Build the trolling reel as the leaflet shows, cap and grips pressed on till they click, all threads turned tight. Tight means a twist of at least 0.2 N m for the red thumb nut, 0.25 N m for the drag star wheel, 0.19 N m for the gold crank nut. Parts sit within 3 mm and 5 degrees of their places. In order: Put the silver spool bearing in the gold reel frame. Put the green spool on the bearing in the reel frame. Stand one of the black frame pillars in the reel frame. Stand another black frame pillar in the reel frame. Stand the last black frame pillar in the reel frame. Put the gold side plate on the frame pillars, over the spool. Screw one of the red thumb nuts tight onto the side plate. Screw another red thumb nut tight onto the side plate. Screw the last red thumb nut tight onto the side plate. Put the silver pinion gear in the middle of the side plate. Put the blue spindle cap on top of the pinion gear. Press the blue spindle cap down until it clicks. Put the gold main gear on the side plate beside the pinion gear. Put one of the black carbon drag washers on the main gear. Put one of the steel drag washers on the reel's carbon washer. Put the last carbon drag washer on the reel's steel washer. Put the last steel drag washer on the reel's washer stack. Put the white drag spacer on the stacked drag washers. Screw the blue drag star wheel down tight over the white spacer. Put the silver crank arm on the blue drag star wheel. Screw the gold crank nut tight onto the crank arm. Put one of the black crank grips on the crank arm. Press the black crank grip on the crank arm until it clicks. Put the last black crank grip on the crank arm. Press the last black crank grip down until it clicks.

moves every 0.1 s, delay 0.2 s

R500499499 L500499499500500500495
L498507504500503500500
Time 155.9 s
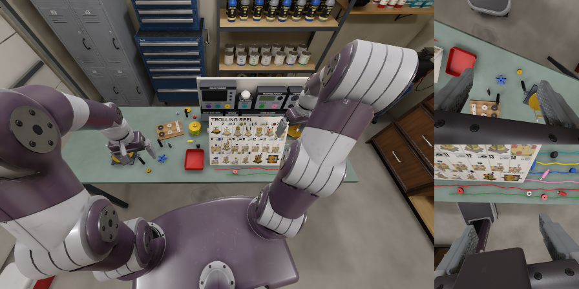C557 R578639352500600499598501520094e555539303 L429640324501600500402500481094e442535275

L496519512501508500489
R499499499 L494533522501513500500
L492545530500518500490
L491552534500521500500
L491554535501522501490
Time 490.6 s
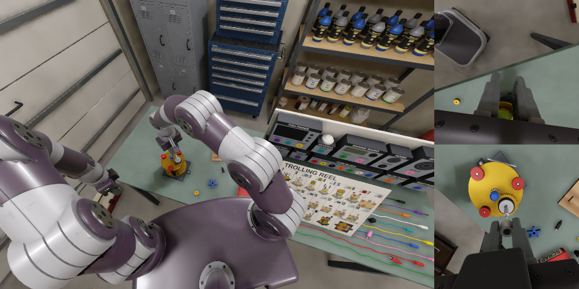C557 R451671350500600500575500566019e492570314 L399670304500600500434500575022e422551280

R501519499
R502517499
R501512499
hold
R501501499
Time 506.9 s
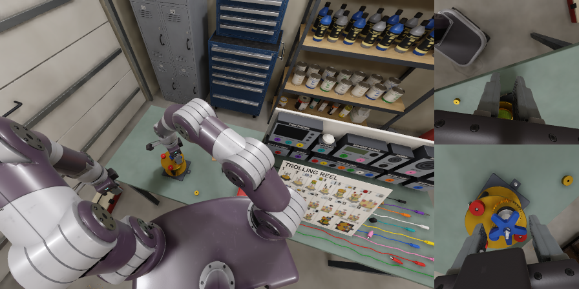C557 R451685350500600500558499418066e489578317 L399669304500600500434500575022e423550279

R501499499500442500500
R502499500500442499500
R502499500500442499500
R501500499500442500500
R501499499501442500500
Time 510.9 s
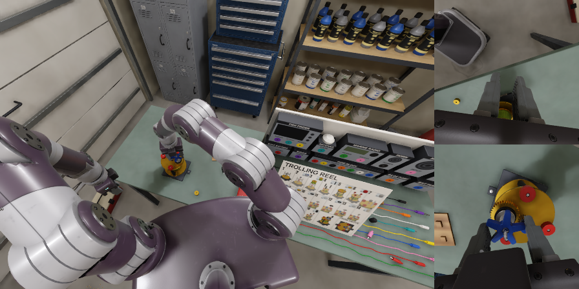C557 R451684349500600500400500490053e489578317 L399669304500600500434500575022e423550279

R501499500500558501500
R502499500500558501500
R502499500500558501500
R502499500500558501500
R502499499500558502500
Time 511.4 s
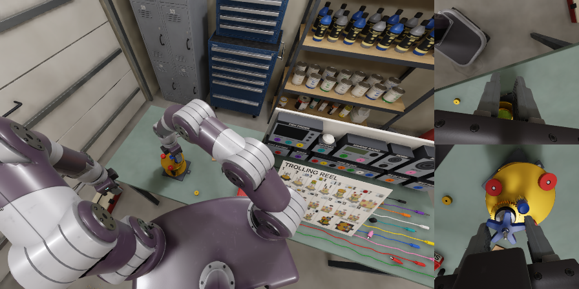C557 R451685350501600500444501583053e488578317 L399669304500600500434500575022e423550279

R502499499501558501500
R502499499500558501500
R502499498500559501500
R502499498500559501500
R502499498500558501500
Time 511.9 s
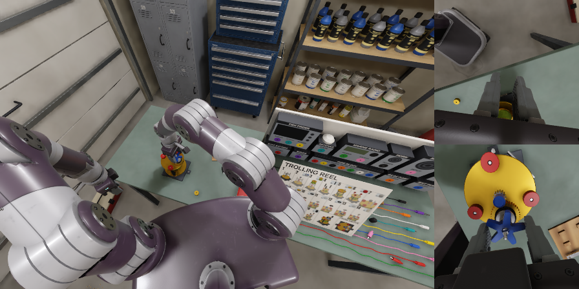C557 R452685350501600500548500588053e489578317 L399669304500600500434500575022e423550279

R502499498500558501500
R501499498500558501500
R501499498500558501500
R501499498500558501500
R501499498500558501500
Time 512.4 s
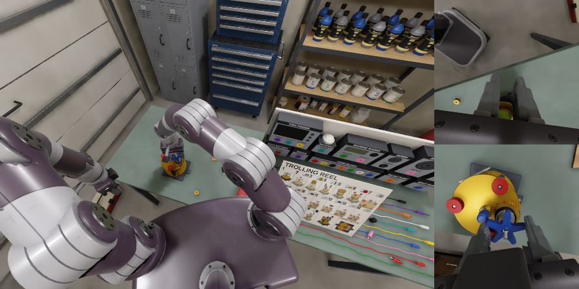C557 R452685349501600500600499498053e489578317 L399669304500600500434500575022e423550279

R500499498500558501500
R500499498500558501500e498497501 Le499500499
R500499498500558501500
R500499498500559501500
R500499499501559501500
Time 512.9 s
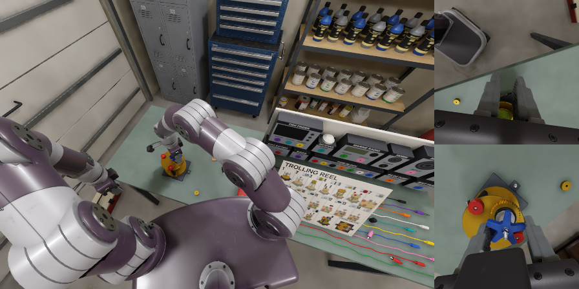C557 R452685349501600499545499411053e489578317 L399669304500600500434500575022e424551279

R500499499501554501500
R500499499501534501500
hold
hold
hold
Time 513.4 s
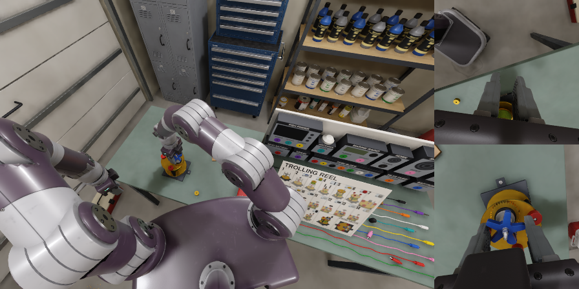C557 R451686349500600499454500411053e488578317 L399670304500600500434500575022e423551279

R501499499501500501513
hold
hold
R501499499500500500500
R502499500500487500500
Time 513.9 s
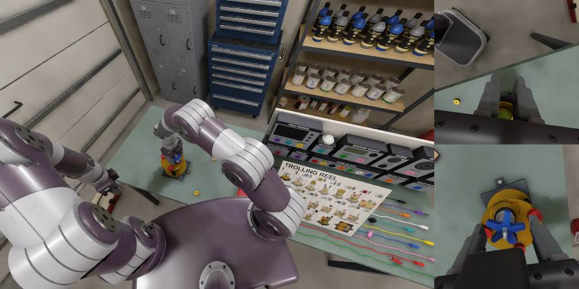C557 R451686349500600500453500412066e488578317 L399670304500600500434500575022e423551279

R502499501500464500500
R502499501500447500500
R502499500501442500500
R502499499501442500500
R501499499500442500500
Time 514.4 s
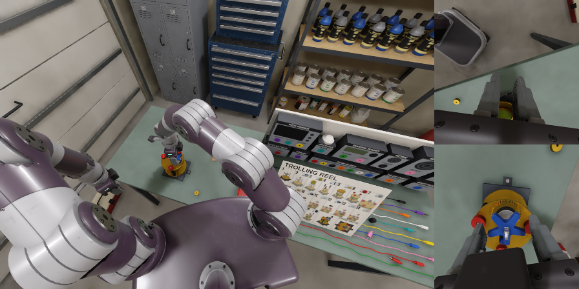C557 R451686349500600499508499400066e488578317 L399670304500600500434500575022e423551279

R501499500500442500500
R501499500501442500500
R501499499501442500500
R501499499500442499500
R502499499500442499500
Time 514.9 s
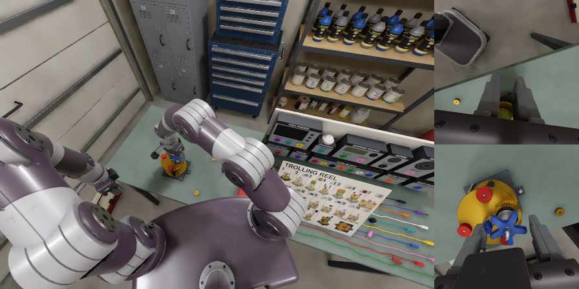C557 R451686350500600500592500460066e488578317 L399670304500600500434500575022e423551279

R501499499501442500500
R501499499501442500500
R501499499500442500500
R502499499500442499500
R502499500501442499500
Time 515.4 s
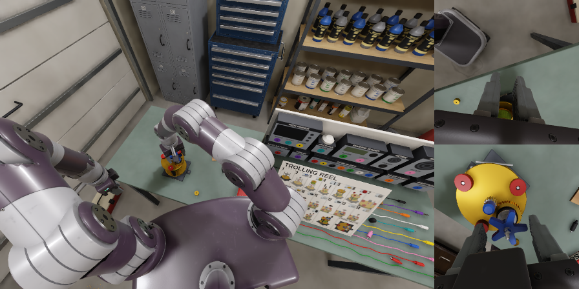C557 R451686349500600500578500563066e488578317 L399670304500600500434500575022e423551279

R501499500501442500500
R501499499500442500500
R501499499500442500500
R501499499501442500500
R501499499501442500500
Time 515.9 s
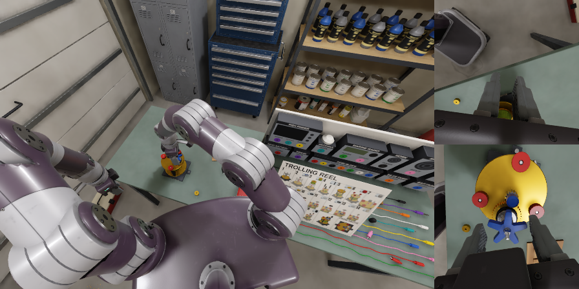C557 R451686349500600500481500598066e488578317 L399670304500600500434500575022e423551279

R502499499501442499500
R502500499500441499500
R501499499500442500500
R501499500500442500500
R503499500501442500500
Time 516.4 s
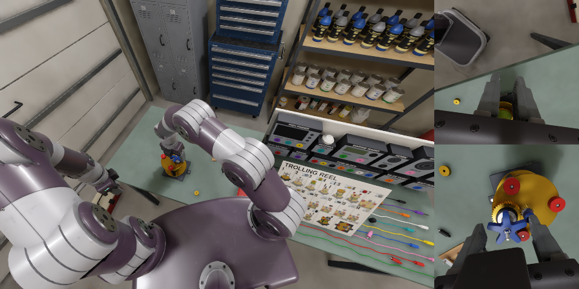C557 R452686349500600500404500528066e488579317 L399670304500600500434500575022e423551279

R503499500501455500500
R502499500500478500500
R502499499500494500500
hold
hold
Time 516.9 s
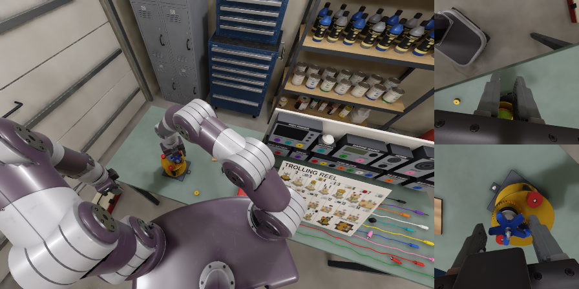C557 R452686350500600500410500456066e489579317 L399670304500600500434500575022e423551279

R501500499500501500476
hold
hold
hold
R501499499500513501500
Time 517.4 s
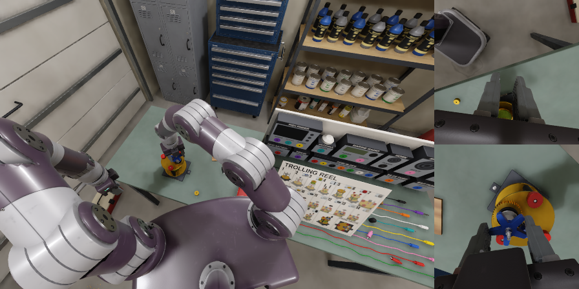C557 R452686350500600500410500456053e489578317 L399670304500600500434500575022e423551279

R501499499500536501500
R501499499500552501500
R501499499500557501500
R501499499500558501500
R501499499500558501500
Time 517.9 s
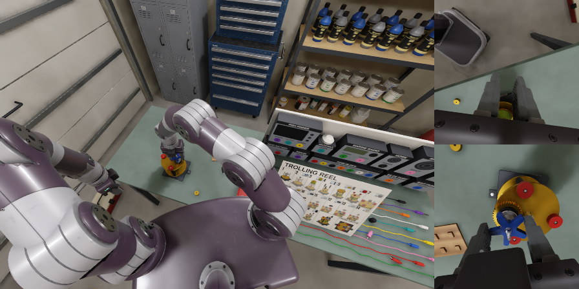C557 R452686350500600500401500511053e489578317 L399670304500600500434500575022e423551279

R501499499500558501500
R501499499500559502500
R501499499500559502500
R501499499500558502500
R501499499500558501500
